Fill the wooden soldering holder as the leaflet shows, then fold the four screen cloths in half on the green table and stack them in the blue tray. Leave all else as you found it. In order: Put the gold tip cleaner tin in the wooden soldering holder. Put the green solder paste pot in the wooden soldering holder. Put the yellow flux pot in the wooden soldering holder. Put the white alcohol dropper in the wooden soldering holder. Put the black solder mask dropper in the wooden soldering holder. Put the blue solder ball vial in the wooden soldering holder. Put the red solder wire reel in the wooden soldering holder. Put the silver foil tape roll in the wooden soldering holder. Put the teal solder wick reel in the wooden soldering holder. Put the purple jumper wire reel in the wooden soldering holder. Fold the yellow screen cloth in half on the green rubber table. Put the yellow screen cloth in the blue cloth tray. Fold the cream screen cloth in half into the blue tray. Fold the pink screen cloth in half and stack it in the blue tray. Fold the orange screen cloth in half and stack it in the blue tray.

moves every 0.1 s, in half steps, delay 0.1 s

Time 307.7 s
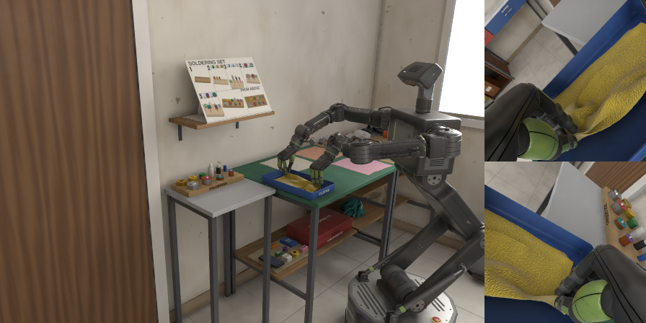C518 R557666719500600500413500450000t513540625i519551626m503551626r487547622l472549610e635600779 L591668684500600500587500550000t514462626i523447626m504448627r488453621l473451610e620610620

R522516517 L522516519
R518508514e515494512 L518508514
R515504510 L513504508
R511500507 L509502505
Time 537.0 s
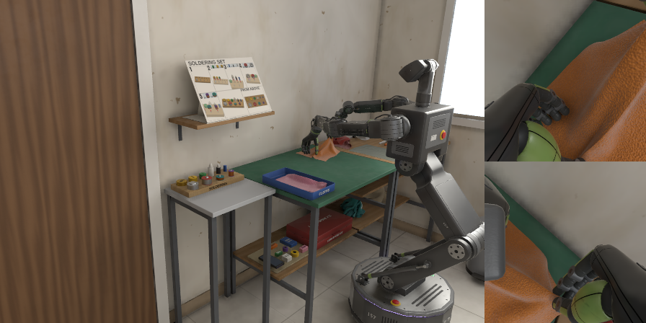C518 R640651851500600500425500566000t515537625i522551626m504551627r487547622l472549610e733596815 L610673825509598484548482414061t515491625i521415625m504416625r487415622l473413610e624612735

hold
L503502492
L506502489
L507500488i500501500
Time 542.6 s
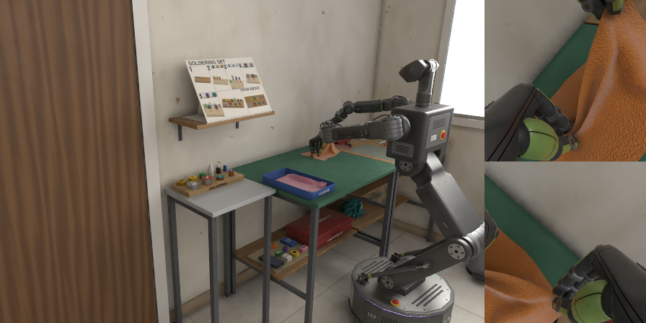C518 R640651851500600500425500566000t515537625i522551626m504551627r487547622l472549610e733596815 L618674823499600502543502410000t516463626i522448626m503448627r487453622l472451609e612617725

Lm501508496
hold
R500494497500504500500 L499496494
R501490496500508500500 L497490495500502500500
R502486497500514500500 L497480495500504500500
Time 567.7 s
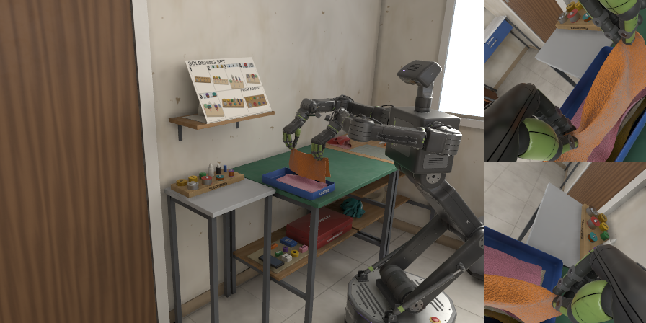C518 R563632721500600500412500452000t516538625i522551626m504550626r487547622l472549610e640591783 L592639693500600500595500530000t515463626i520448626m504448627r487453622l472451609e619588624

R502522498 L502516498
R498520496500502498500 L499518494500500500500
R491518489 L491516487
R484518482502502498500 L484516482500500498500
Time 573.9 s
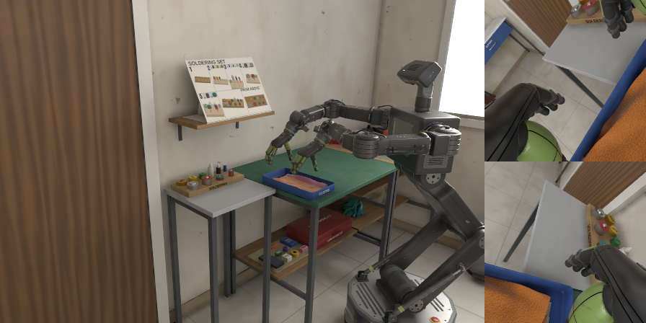C518 R548643703500600500409500458096t515488623i521606624m504606625r488607622l473602604e623593768 L573645668499600500597501526096t515512623i521394624m504395625r488394622l472397603e617597599

R522478504 L516480486500502498500
R522478504500502500500 L518480486
R524480504 L518482486500502500500
R527484507500502500500 L522484484500504500500
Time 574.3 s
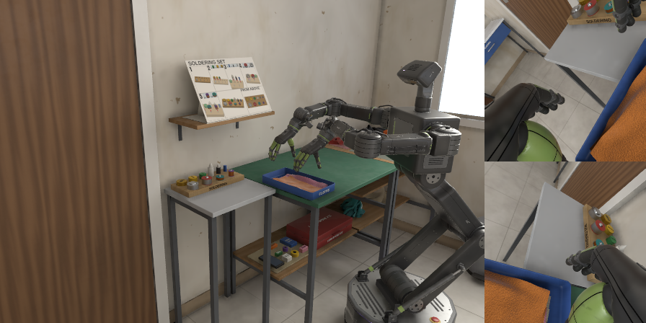C518 R552639704500600500408500460096t515488623i521606624m504606625r488607621l473601604e626591771 L576641665500600500597500525096t515512623i521394624m504394625r488394622l472398603e618595595

R533486508500504500500 L524486482500504500500
R537488510500504500500 L526488479500504500500
R537488510500504500500 L528490479500504500500
R537490510500504500500 L528492479500506498500
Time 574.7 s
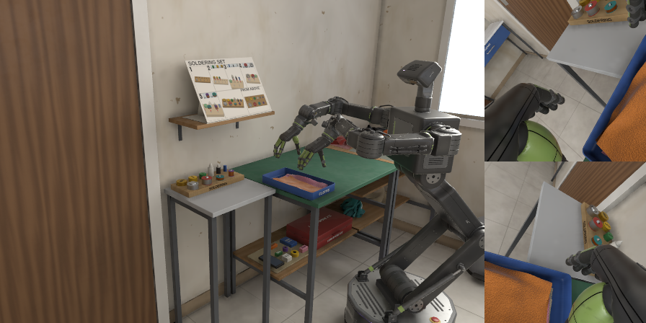C518 R558637707500600500408500462096t515488623i521606624m504606625r488607621l473601604e631591776 L581639661500600500598500522096t515512623i521394624m504394625r488393622l472398603e619595590

R537490510500504500500e520494518 L528492479e509490473
R537490510500506500500e520492516 L529490477500504500500
R537488510 L529490477500504500500
R537490510500504498500 L528492479500506500500
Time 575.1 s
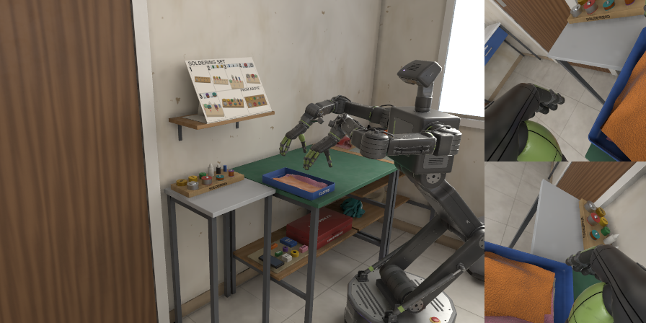C518 R566635709500600500406500465096t515488623i521606624m504606625r488607621l473601604e636590780 L586637657500600500598500518096t515512623i521394624m504394625r488393622l472398603e621593584

R537490510500504498500 L528490479
R537490510500506500500 L528490479500504500500
R537490510 L527492477500504500500
R537490510500504500500 L527492477500506500500
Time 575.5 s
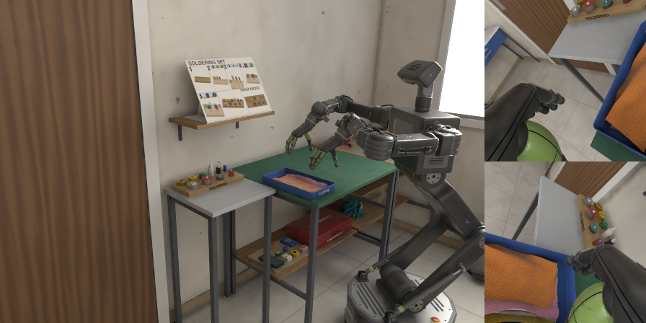C518 R575633712500600500405500469096t515488623i521606624m504606625r488607621l473602604e641590784 L593635652500600500599500514096t515512623i521394624m504394625r488393622l472398603e623593579

R537490510500506500500 L528490479
R537488510 L528490479500504498500
R537490510502504500500 L528490479500506498500
R537490510502504498500 L529492477
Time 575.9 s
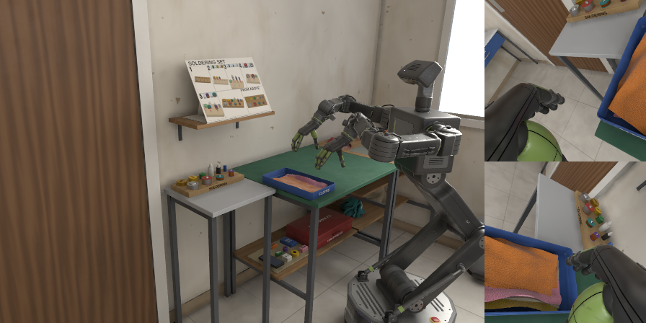C518 R581631714500600500404500472096t515488623i521606624m504606625r488607621l473602604e646590787 L598634648500600500599500511096t515512623i521394624m504394625r488393622l472398603e625592573

R535490510500504498500 L526492479500504500500
R527492507500504500500 L522492484500504500500
R520494504 L515494488
R512496501500502500500
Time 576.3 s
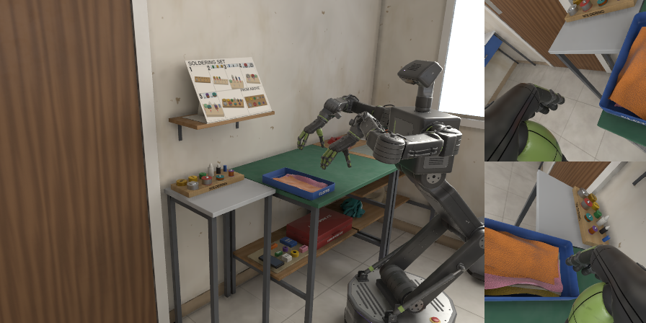C518 R588630716500600500403500475096t515488623i521606624m504606625r488607621l473602603e650590789 L603633645500600500600500508096t515512623i521394624m504394625r488393622l472398603e627592569

R504496498
L502498498
hold
hold
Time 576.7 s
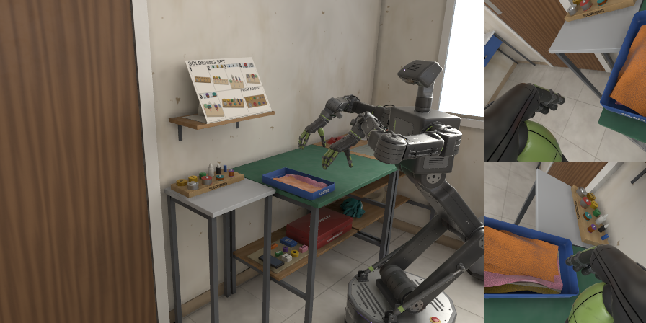C518 R588630717500600500403500475096t515488623i521606624m504606625r488607621l473602603e651590789 L603632644500600500600500508096t515512623i521394624m504394625r488393622l472398603e627592569

hold
hold
hold
hold
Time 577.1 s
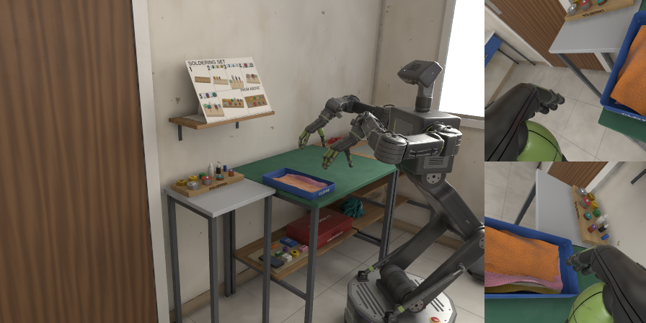C518 R589630717500600500403500475096t515488623i521606624m504606625r488607621l473603603e651590789 L603632644500600500600500508096t515512623i521394624m504394625r488393622l472398603e627592569

hold
hold
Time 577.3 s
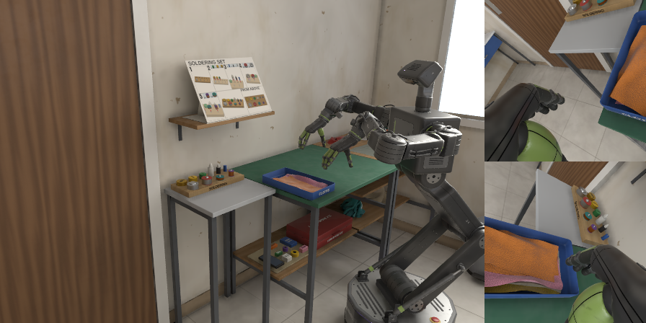C518 R589630717500600500403500475096t515488623i521606624m504606625r488607621l473603603e651590789 L603632644500600500600500508096t515512623i521394624m504394625r488393622l472398603e627592569

hold
hold
hold
hold
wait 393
done
